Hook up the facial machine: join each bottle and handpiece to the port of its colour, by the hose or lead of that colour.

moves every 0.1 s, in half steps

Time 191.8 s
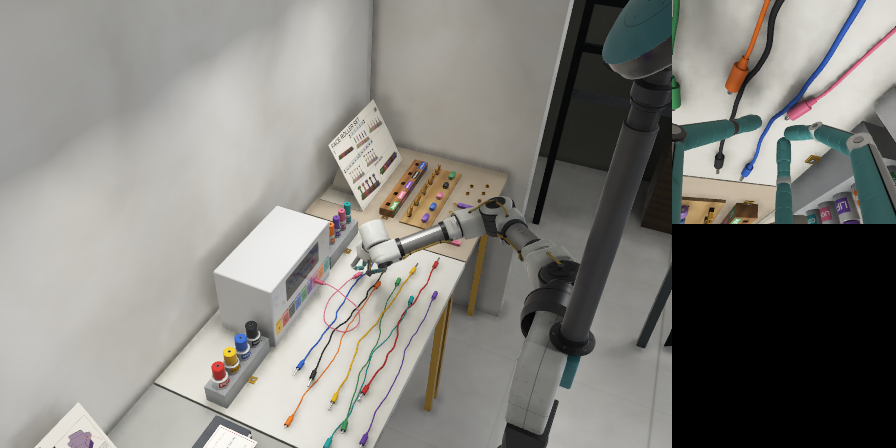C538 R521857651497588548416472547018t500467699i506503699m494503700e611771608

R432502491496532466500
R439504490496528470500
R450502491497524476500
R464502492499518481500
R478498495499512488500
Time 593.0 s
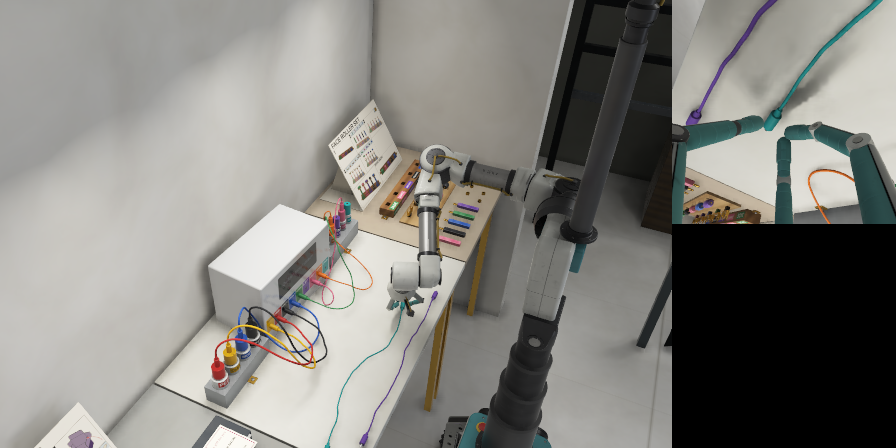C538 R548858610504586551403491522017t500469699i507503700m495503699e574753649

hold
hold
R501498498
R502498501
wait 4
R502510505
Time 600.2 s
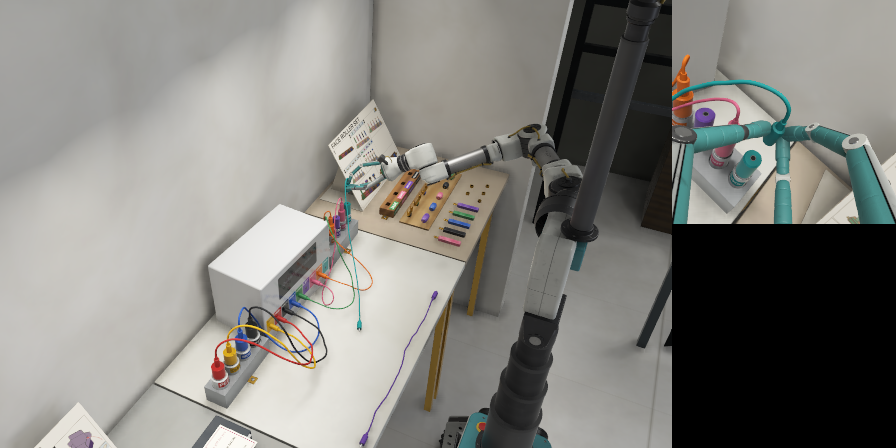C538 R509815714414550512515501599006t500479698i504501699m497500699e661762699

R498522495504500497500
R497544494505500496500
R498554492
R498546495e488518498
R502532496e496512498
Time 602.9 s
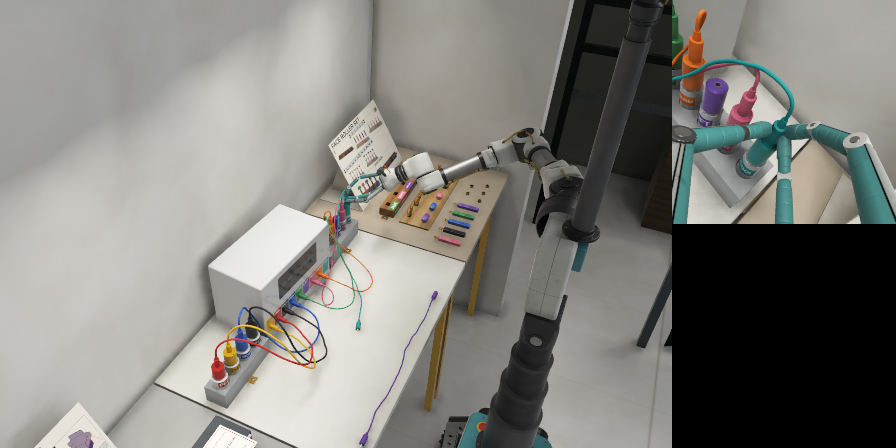C538 R508829714414551504504499600005t500480697i506501700m499501699e657765699

R506520494502532496500
R506520494502538496500
R505512496501526498500
R502500501501504498500
R503494504501490498500
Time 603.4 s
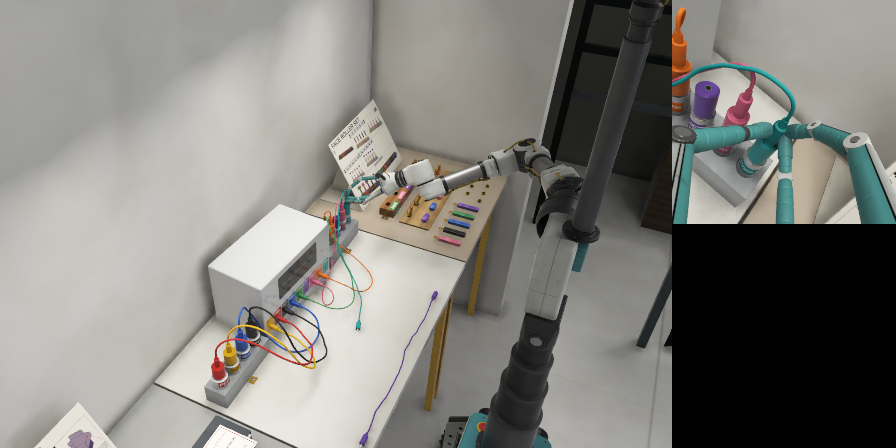C538 R509829714416551518520499598005t500481696i506501700m500501699e659774697

R503494504
hold
hold
hold
hold
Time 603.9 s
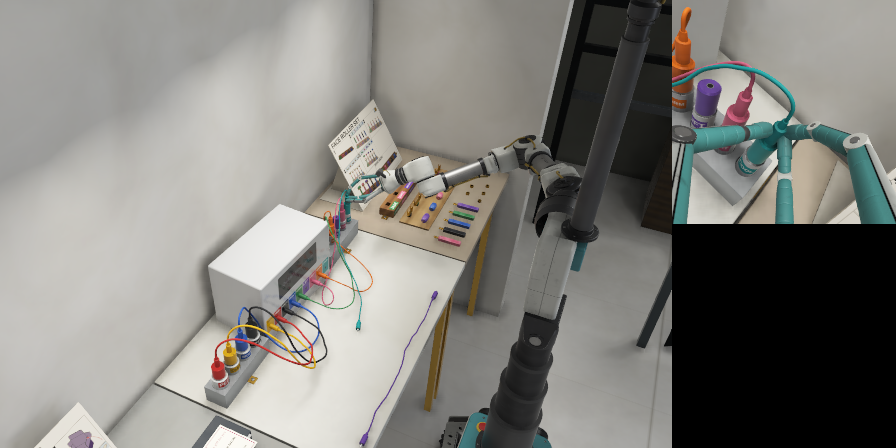C538 R509829714415552514515499599005t500481696i506502700m499501699e660772698

Rt500491500i495499498m500499499
Rt500488500i500502499m495502500
Rt500488500
Rt500490500i500502500m499502500
Rt500497501
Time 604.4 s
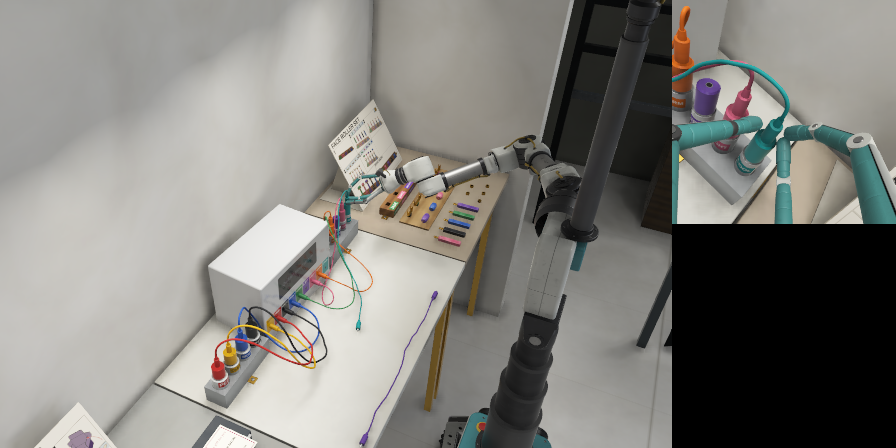C538 R509829714415552514515498599018t500467696i506503699m494503699e660772698

Rt500500502
Rt500502502
Rt500501502
Rt500500501
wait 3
R526488494
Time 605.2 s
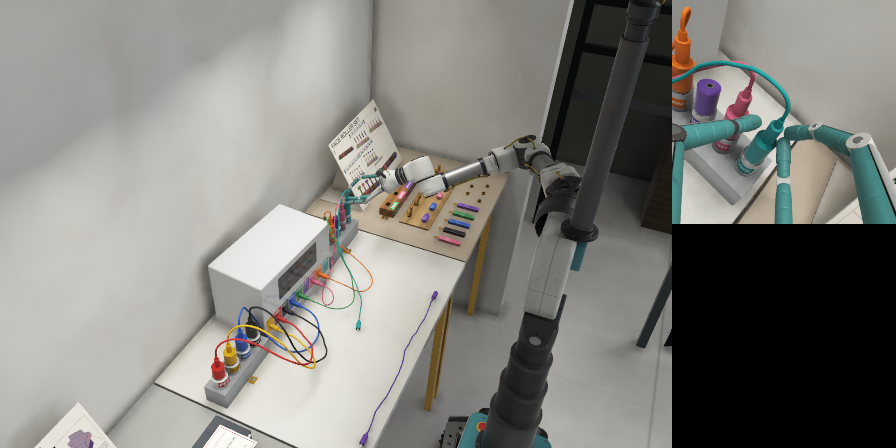C538 R509829714415552514515498599018t500467699i506503700m494503699e660772698

R553480490501498498500
R584470484505494498500
R601464477512488495500
R595464472530470487500
R580466470548454478500
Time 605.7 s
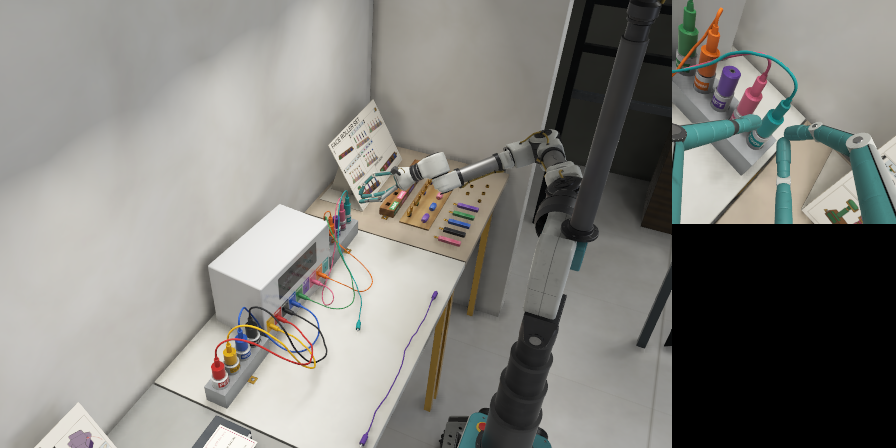C538 R523824711416553512509492599018t500467699i506503700m494503699e673765698

R558470461564436473500
R545474447570426472500
R529474425572420471500
R519474406573414474500
R508476393572410475500
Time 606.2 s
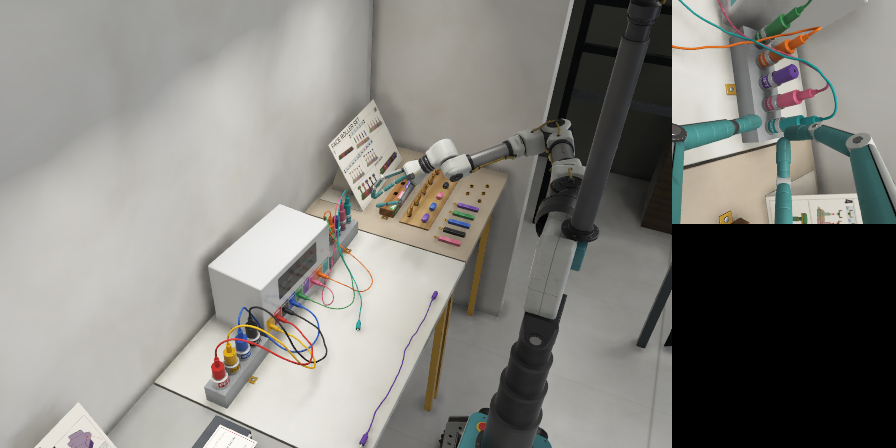C538 R533820700424564501461452579018t500467699i506503700m494503699e678756698

R501476389570408479500
R497476392567406481500
R495476395565404485500e452474508
R492480396561402488500e446474507
R491484399559400491500e442474507
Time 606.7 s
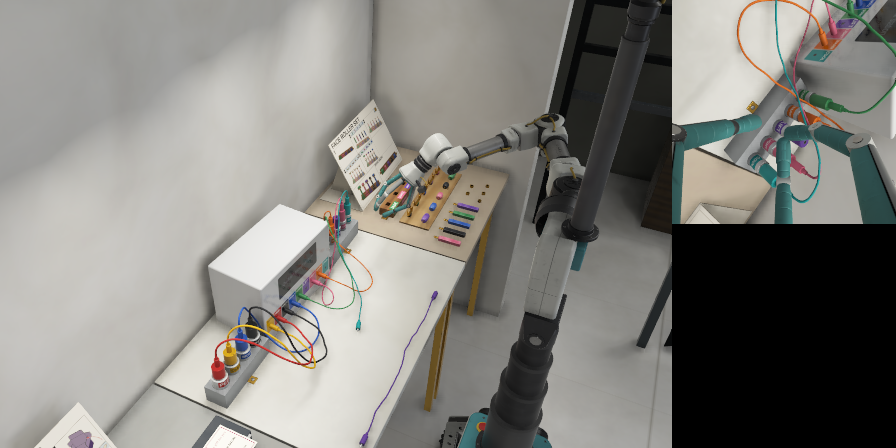C538 R533816679436576488423437513018t500467699i506503700m494503699e670752699

R488492400556398494500e435476503
R487496402552396496500
R484504403548394499500
R482510404545392501500
R479518404541390504500e411484493
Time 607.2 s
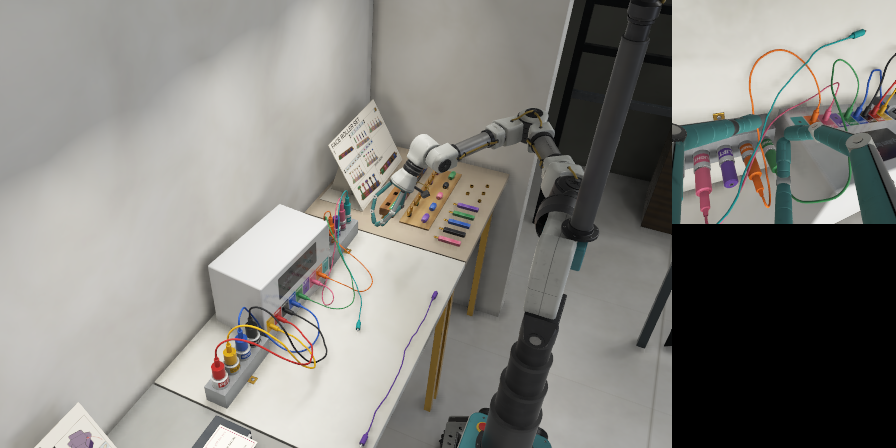C538 R531817659451584476440447440018t500467699i506503700m494503699e655748700

R476524405537390507500e404488489
R474528404534390509500e407492486
R473530406529390513500e403502482
R472532405525388516500e405508478
R473534406520388518500e402514475
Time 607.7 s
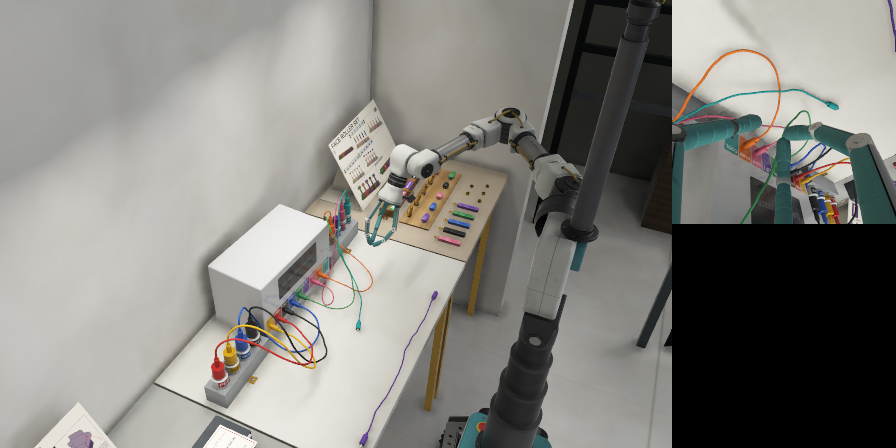C538 R527823641468588465504464407018t500467699i506503700m494503699e636746697

R473532406516386520500e404518471
R473532406514386521500
R473532406509386525500
R472536408506388526500
R473540411500388530500e412550453
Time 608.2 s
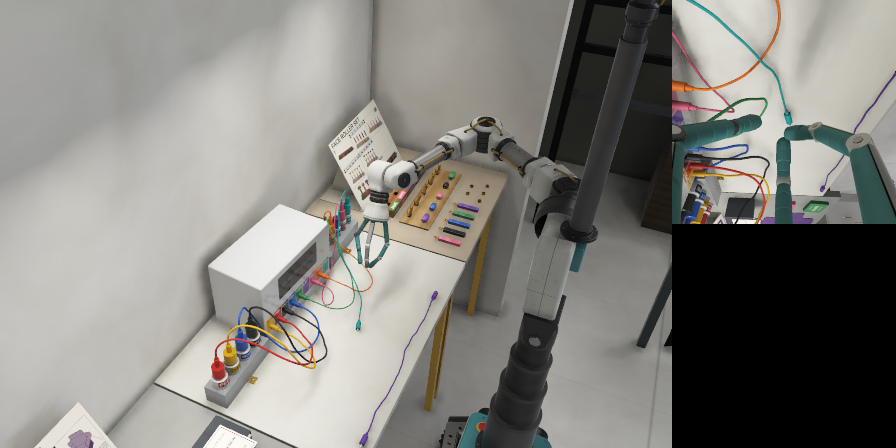C538 R523830622487588455573478435018t500467699i506503700m494503699e616752689

R477546417497390530500e415552447
R480562419496408525500e424554448
R482582420497434519500e434560449
R489596428496462512500e450560457
R494600440499482506500
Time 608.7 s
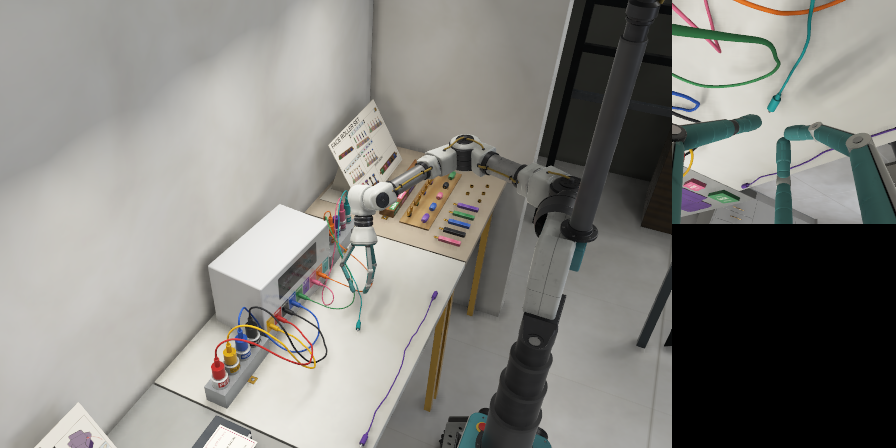C538 R519843606502586450599490486018t500467699i506503700m494503699e600762679

R499590456
R499576468
R501550478
hold
R501510494
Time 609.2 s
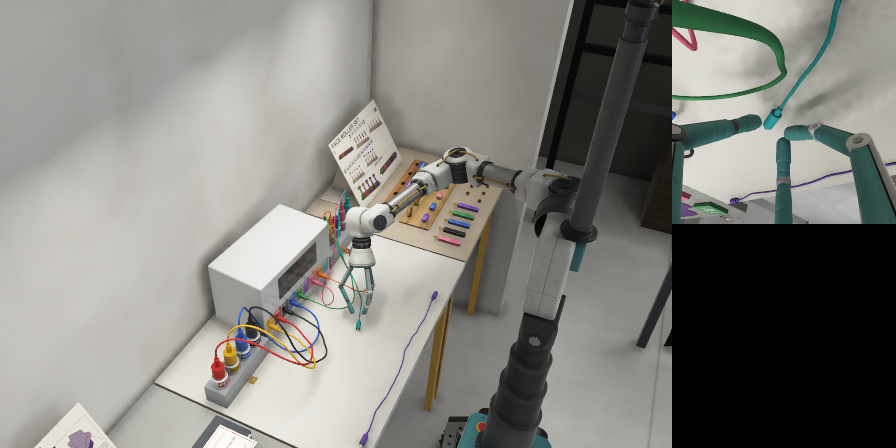C538 R519857600502586450599491489018t500467699i506503700m494503699e597770675

hold
hold
hold
R499510488
R500522479500502500500
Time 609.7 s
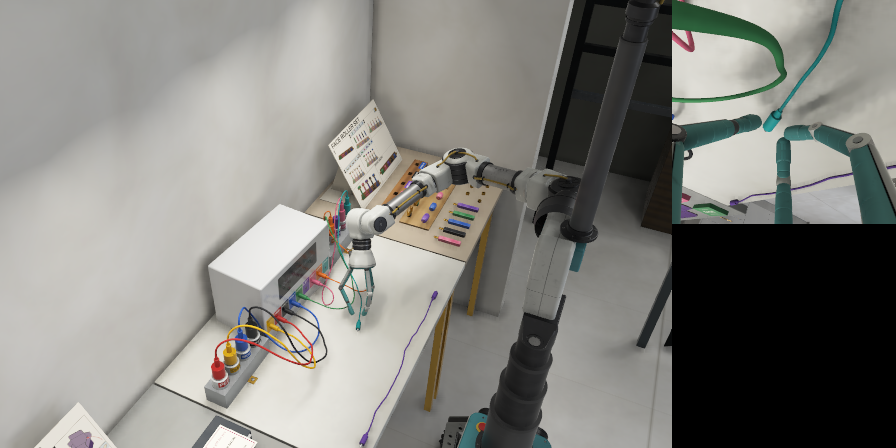C538 R519859599502586450599491489018t500467699i506503700m494503699e597770675

R499536472
R499540472500504500500e490518485
R500536479
R500530487
R500520491
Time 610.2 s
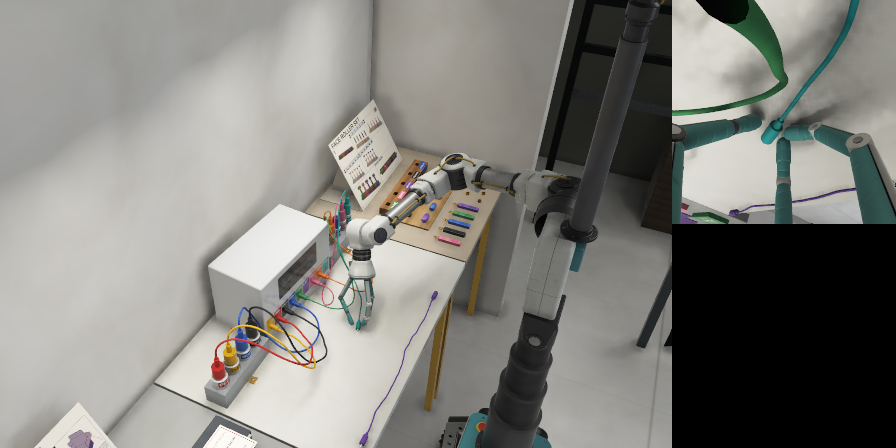C538 R518866595501586449599491487018t500467699i506503700m494503699e595774672

hold
hold
Rt500497502
Rt500495502i499500500
Rt500493503
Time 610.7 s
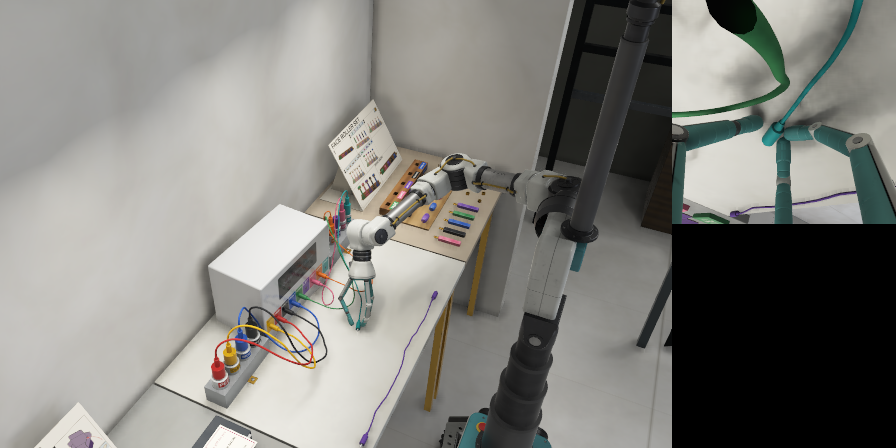C538 R518866595500586449599492487017t500468699i506503700m494503699e595774672

R505506496t500491503i499500500
Rt500503500i497498500m502499500
Rt500507499i496498500m504498500
hold
hold
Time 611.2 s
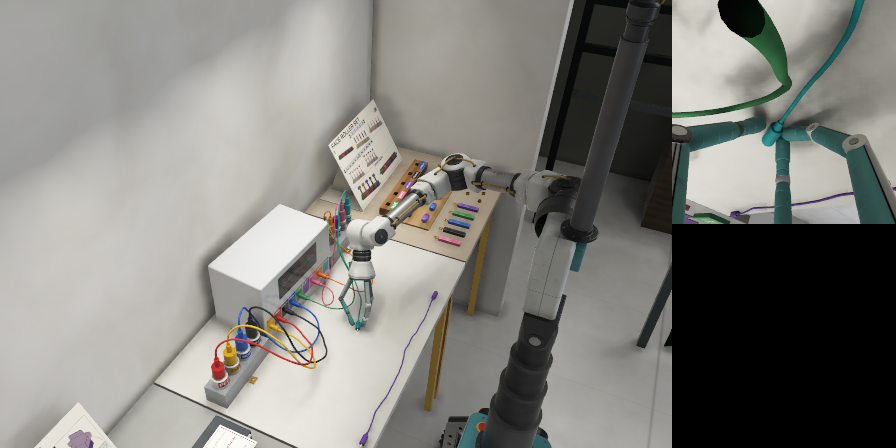C538 R518866595500586449599492487013t500473699i504502700m494502700e595774672

Rt500505500
hold
Rt500504500
Rt500505500
hold
